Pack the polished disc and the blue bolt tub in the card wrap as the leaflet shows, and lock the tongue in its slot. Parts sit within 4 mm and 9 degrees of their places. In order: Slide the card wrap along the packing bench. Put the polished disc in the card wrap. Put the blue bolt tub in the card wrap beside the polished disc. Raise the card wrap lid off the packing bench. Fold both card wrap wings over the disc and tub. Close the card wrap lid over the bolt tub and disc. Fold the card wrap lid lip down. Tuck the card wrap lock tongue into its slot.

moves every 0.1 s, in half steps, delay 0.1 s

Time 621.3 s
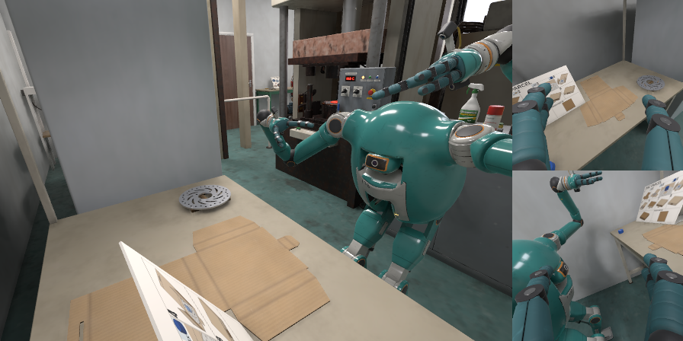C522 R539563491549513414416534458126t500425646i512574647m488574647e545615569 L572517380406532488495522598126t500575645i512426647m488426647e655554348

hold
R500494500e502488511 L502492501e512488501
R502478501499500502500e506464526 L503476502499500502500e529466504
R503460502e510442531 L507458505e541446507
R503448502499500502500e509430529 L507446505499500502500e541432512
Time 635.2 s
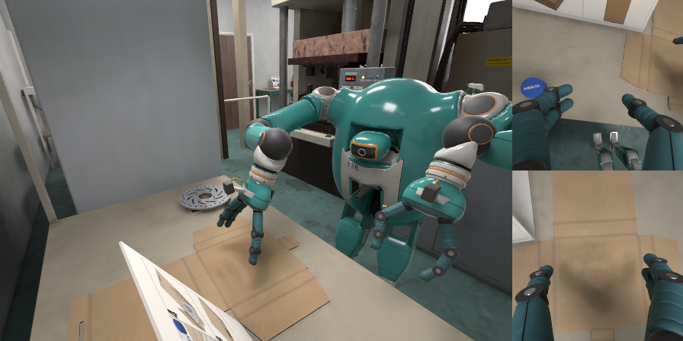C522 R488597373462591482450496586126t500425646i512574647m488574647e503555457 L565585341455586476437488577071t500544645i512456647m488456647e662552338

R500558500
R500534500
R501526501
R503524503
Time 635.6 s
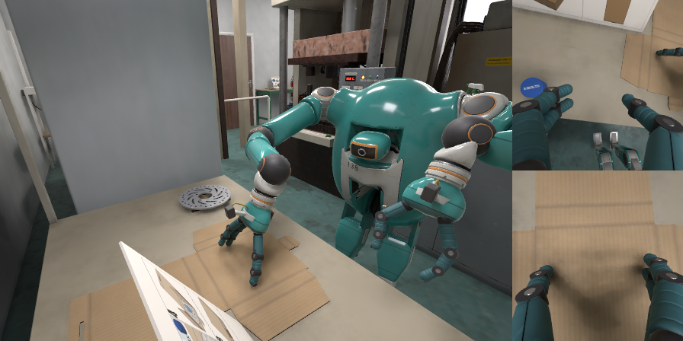C522 R488610373462591481449496586126t500425645i512574647m488574647e504561458 L565585341455586476437488577071t500544645i512456647m488456647e662552338

R507524510
R516524521504498498500
R528524538504494498500
R536522552504492498500t500503501m500497501
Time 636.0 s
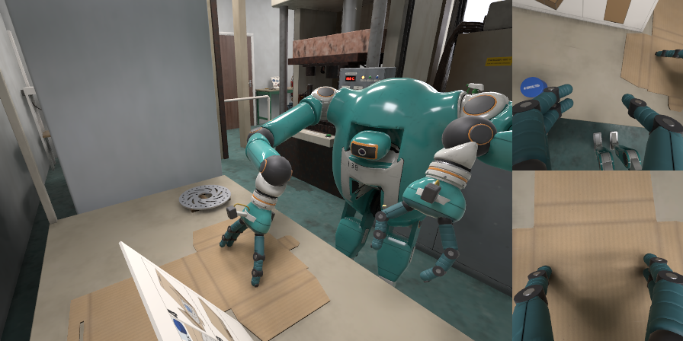C522 R489611374462590479449498586126t500422644i512574647m488576646e503562460 L565585341455586476437488577071t500544645i512456647m488456647e662552339

R544522564504492498500t500506502m500495502e483530550
R548522571504492498500t500507503
R545522568506492497500t500508504m500493503
R539524560506492497500t500509504m500492503
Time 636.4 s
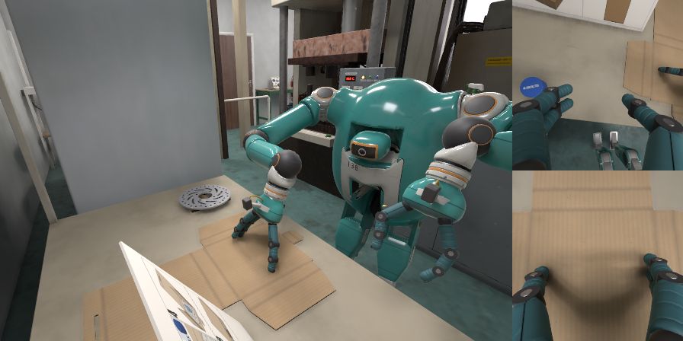C522 R498611385462590477444498583126t500420643i512574647m488578645e499566470 L565585341455586476437488577071t500544645i512456647m488456647e662553339

R531524546t500510505m500491504
R521524534506496497500t500511504m500490504
R513524521t500512505m500489505
Rt500512505m500488505
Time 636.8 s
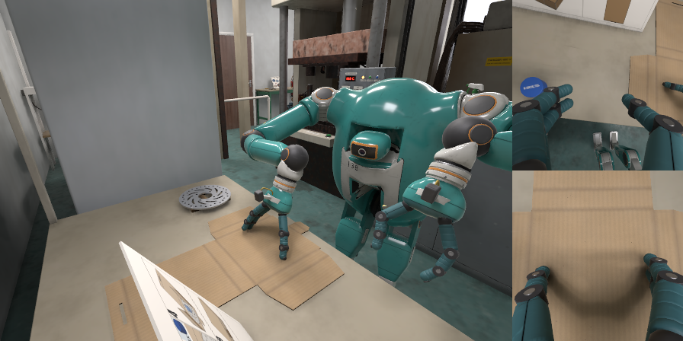C522 R504611394464590475440498580126t500421644i512574647m488579644e497567476 L565585341455586476437488577071t500544645i512456647m488456647e662553339

Rt500513505m500487505
Rt500513505m500486505
R505524513t500514505m500485506
R512526525506498500500t500515505m500484506
R521526536506496500500t500515505m500483506
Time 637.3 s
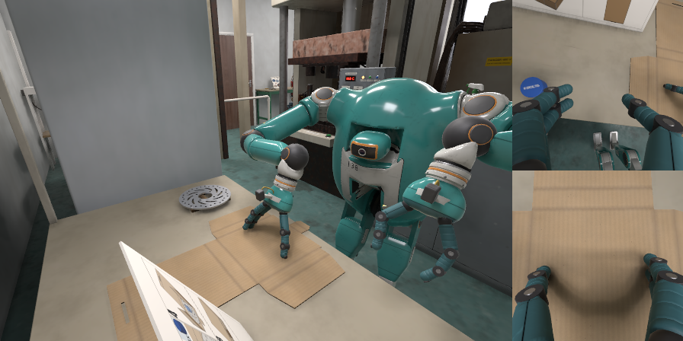C522 R505611395464590475440498580126t500422645i512574647m488578645e497567477 L565585341455586476437488577071t500544645i512456647m488456647e662552339

R524528542506494497500
R522528543506494497500t500513504m500486504
R516516532
R509500520t500510503
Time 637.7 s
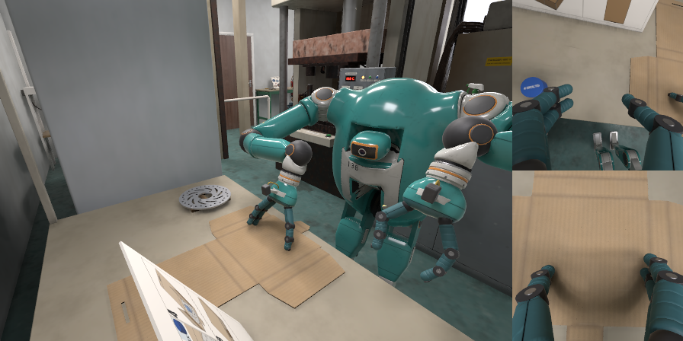C522 R508610401464590474436497577126t500428646i512574647m488571648e495568481 L565585341455586476437488577071t500544645i512456647m488456647e662552339

R502466510t500508503m500491503
R499434504t500505502m500495502
R500446500t500494498m500507498e491462492
R501484499t500490497m500511497
